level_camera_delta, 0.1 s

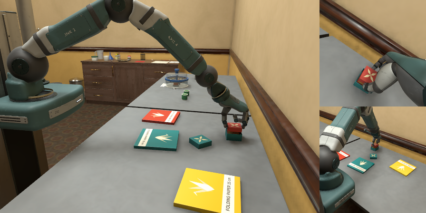R 286 341 805, 6 97 22, 98 -2 -21, 30, tips 15 16 124, 15 78 125, 6 44 72. Camera 1175, 0 31 95, 100 0 0

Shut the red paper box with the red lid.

R500505501499498500497t500502500i500499500m500500500
